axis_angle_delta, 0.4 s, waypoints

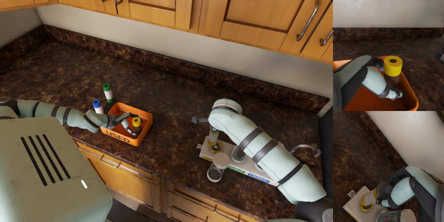R 536 -181 193, 0 -2 -100, 99 13 0, 37, tips 13 12 104, 18 62 105, 3 62 106. L 470 134 56, 12 -71 -70, -98 -18 1, 55, tips 13 -5 105, 18 -73 106, 3 -73 105. Base. Camera 78 -210 777, 57 29 -77, 46 -89 1

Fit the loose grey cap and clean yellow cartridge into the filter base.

right position: 0.9 -2.9 -2.6; rotation: -0.17 -0.04 -0.98 3.3; gripper: 2.2; thumb: 0.0 2.7 -0.6; index: 0.0 -1.6 -0.4; middle: 0.1 -1.0 -0.3
left position: 0.1 0.0 1.6; gripper: 5.6; thumb: 0.0 0.1 0.0; index: 0.0 -0.1 0.0; middle: 0.0 -0.1 0.0
base: 0.0 0.0 0.0
